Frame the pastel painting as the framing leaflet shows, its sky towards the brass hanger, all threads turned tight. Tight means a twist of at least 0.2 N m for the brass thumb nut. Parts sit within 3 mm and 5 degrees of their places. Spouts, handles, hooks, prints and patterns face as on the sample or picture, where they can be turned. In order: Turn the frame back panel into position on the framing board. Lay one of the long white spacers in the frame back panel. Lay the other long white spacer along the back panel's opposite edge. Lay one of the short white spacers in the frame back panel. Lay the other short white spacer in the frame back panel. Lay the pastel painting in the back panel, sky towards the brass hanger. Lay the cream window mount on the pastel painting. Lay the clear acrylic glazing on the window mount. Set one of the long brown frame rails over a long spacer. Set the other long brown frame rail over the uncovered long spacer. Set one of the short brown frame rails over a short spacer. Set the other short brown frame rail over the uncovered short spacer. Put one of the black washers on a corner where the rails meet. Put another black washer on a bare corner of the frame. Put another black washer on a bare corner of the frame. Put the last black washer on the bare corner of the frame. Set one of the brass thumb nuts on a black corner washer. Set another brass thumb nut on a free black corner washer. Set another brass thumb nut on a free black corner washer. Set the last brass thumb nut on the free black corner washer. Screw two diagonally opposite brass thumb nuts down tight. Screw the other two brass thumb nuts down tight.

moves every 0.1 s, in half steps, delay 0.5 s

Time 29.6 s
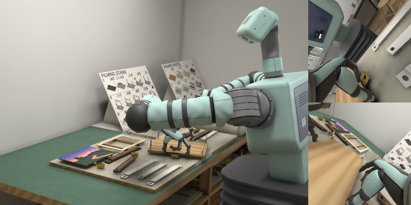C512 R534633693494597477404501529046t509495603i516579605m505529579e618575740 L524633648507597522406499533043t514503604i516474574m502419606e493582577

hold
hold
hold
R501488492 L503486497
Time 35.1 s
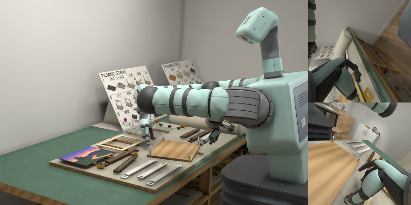C512 R500629675524597494475500403044t512498604i518581606m505529579e565582708 L560629664476597508465499406036t486495598i516474574m504419605e500572601

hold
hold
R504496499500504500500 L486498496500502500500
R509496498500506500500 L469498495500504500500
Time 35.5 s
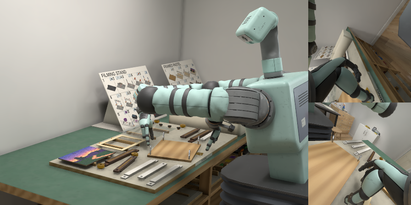C512 R500629675524597494475500403044t512498604i518581606m505529579e565582708 L560629664476597508465499406043t511503604i516474574m504419605e500572601

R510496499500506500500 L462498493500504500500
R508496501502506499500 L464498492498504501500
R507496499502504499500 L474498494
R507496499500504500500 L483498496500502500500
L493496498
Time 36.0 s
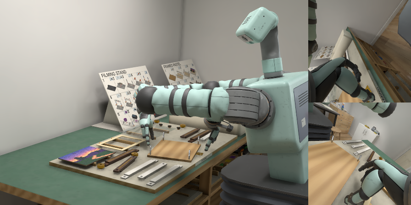C512 R500629676524597493473500404044t512498604i518581606m505529578e565582708 L558629664476597508464499407043t512503605i516474574m504419605e500572600

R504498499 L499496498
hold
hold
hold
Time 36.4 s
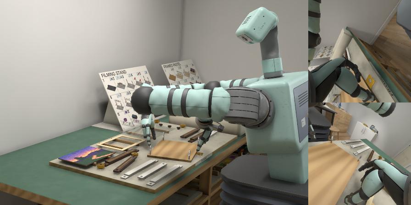C512 R502629676524597493469501405044t512498604i518581606m505529579e568582711 L551629663476597508462498408043t512503605i516474574m504419605e496571593

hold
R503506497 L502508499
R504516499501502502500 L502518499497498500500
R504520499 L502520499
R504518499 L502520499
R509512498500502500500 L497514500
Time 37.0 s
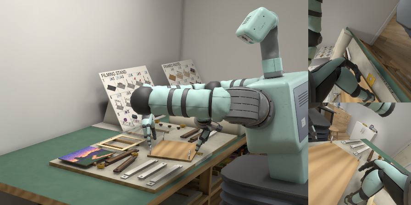C512 R502629676524597493468501405044t512498604i518581606m505529578e568583712 L550629663476597508461499408043t512503605i516474574m504419605e496571591

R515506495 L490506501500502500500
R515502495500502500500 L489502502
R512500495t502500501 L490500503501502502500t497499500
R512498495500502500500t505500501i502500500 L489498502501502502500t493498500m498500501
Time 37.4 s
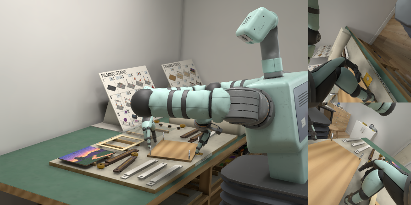C512 R502632676523597493468501405044t512498604i518581606m505529579e569585712 L550632663476597507462497407043t512503605i516474574m504419605e496573592

R512500495t510500501i505500499 L489500502t488498499m496500501
Rt515501501i507499499 L489500502t482498498m494501501
R510500497i509499499 Lt480499497m492502501
Rt517502500i509499501 L490500503500500503500t477500496m491504500
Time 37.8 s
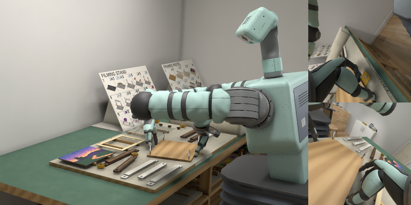C512 R504634675523597493466501406044t510498604i516581605m505529578e571586713 L549635663477597507461497408043t516503605i516474574m504419605e496575591

Lt477502496m491506500
hold
hold
R512500492
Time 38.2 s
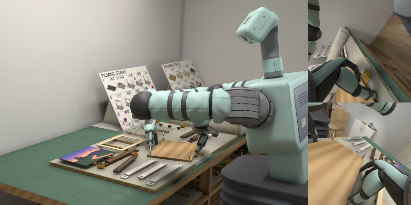C512 R505634675523597493465501406045t507498604i515581604m505529579e572586714 L548635663477597507460498408043t519501605i516474574m506418605e496575590

hold
R512498492 L484496503
R513488494500500497500 L484486503501502504500
R513478497500502497500 L484474500501504504500
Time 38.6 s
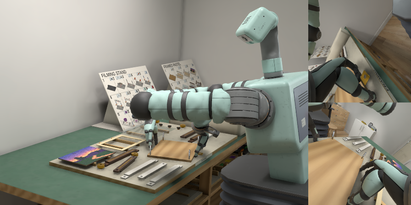C512 R504634676522597493465501406044t507499604i516583605m505529578e572586714 L549635663478597507460498408044t516503604i516474574m502418605e496575590

R517472504499510498500e515484521 L483468496501512504500
R521474509499520498500 L481470490501520504500
R522484510499524498500 L481480487501524504500
R522492510499524498500 L480488488501526504500
R522496510500522497500 L478494490501524504500
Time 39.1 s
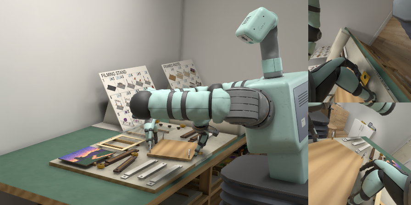C512 R504633676523597493464501407044t507500604i516583605m505529578e572586715 L548633663478597507459498409044t516503604i516474574m502419605e496574590

R522498507500520497500 L478496490503522503500
R522500505499520498500 L479496491503522503500
R523500502497520497500 L479496494501522504500
R523500502497518497500 L479496494501520504500
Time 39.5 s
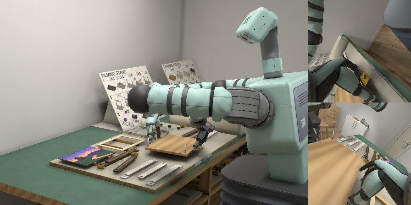C512 R506628679521597489450501414044t506500604i516583605m505529579e577582720 L548629660480597511446498416044t516503604i516474574m501419606e494568586

R523500502499516498500 L480496496501518504500
R523500499499516498500 L480496496501518504500
R521500497499516498500 L480496498503518503500
R520500496499516498500 L480496498503518503500
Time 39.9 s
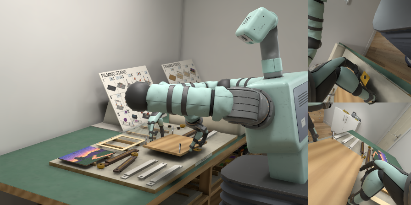C512 R508628683519597486436501424043t507500604i516583605m505529579e583582726 L546629656482597514432498427044t516503604i516474574m501419606e492565581

R522500495497514497500 L482496500503518503500
R522498495497514497500 L482494500503518503500
R522498495497516500500 L480494501504516505500e500496494
R522500495497516500500 L482496500504518505500
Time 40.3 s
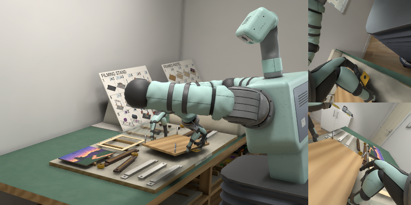C512 R511628685516597483425501434043t507500604i516583604m505529579e589581730 L544629654484597516422498437044t516503604i516474574m502419606e492562578

R523500493497516497500 L483496502503518503500
R523500493497516497500 L481496503501520502500
R522500492499518498500 L479494503504522502500
R525498492497522500500 L477494501504524502500
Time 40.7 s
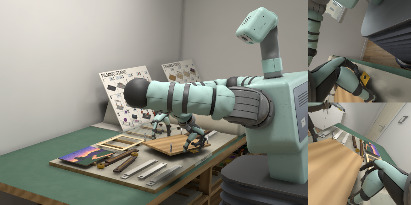C512 R513628687514597481417501444043t506500604i516583605m505529578e594580732 L542629652487597518415498448044t516503604i516474574m502419606e491562575

R526498491496522498500 L477494501503524503500
R526498491496522498500 L479494503503524503500
R526498491497522500500e519484507 L478494505504526502500
R528498489499522498500 L480496507504526502500
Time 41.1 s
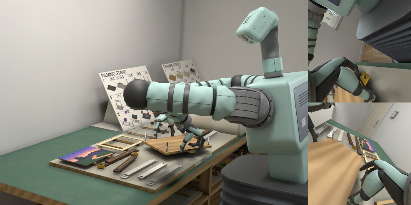C512 R516628690511597480410501456043t507500604i516583605m505529579e599578735 L540629650489597520408498461044t516503604i516474574m501419606e491563573

R526498488497522497500 L480494507504524502500
R524498485496520498500 L481494506503522500500
R523498483497520500500t511496500i503496501 L482494507504522502500
R521498485497520500500t517495500i505493502 L482494510504522502500
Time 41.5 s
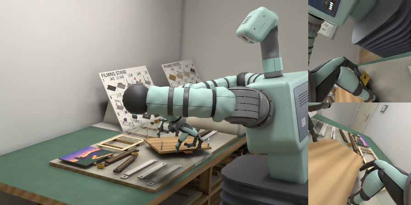C512 R520628692507597478404501474043t507500604i516583605m505529579e605575737 L536629649493597522402498478044t516503604i516474574m502419606e491566571

R521498485497518500500t519494500i506491502 L484496511503522500500
R523498483497518500500i508491502 L485496510501522502500
R523498483497520500500t521497500 L485494510503522503500
R521498482496520498500t522500500 L485492513504522502500
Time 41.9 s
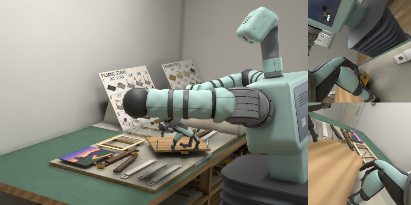C512 R524628693504597477400502491044t506500604i516583605m505529579e610572739 L532629648497597523400498495044t516503604i516474574m502419606e491568571

R521498479496520498500 L485494513504522502500
R521500479496522498500 L485496513504522502500
R519506479497520500500 L486502515504520502500
R516518479497516500500 L492516515503516500500e506508532
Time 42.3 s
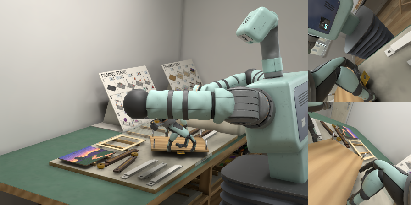C512 R528628694499597477400501507045t507496604i515579606m505529579e614571740 L529629648501597523401498512043t515502604i516474574m502418605e491570574

R512528477496512498500 L496526514503512500500
R506524479 L500518513504508502500
R500512479 L502506511
R500504479 L506502510
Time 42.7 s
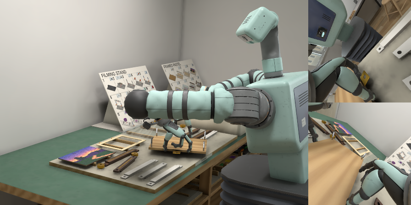C512 R532629694495597478403501524045t508496604i515579606m505529579e617572740 L525629648505597523404498529043t515502604i516474574m502418605e492571577

R499502480
R499502480 Lt494499500m502501500
Lt499500501m503502500
L505498512t500498501
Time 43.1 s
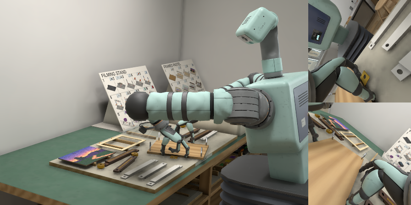C512 R534634693494597478405501532045t508496604i515579606m505529579e618576740 L523634649507597522407498537043t515502604i516474574m502418605e493573580

Lt499500500m497504500
Lt497502499m491505501
Lt494504499m491507501
hold
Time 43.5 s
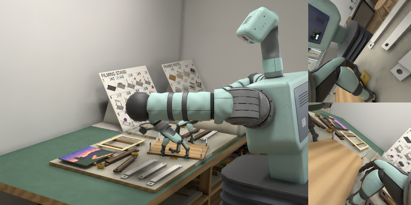C512 R535634693494597478405501532045t509496604i516579606m505529578e618576740 L524635649507597523407498537043t518502604i516474574m505418605e493573580

hold
R500498487 L501500502
R501498492 L500498497
R500498494497500500500 L499498496
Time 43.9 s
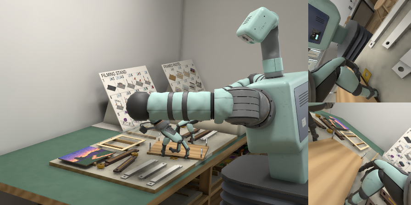C512 R535634693494597478405501531046t511495604i517578606m505529579e618576740 L524635649507597523407497538043t523501604i516474574m509417605e493573581

R503496497t500504500i498504498 L500498494t492500500m496501500
R503496500t498507500i496508497 L499496493t489499500m494503500
R503494503t495508500i493512496 L498496491t486497500m493503500
Rt496506500i497505499 L499496493t486497500
R501496502t499500500i501498501 L502496496500498500500t487496499m501500500
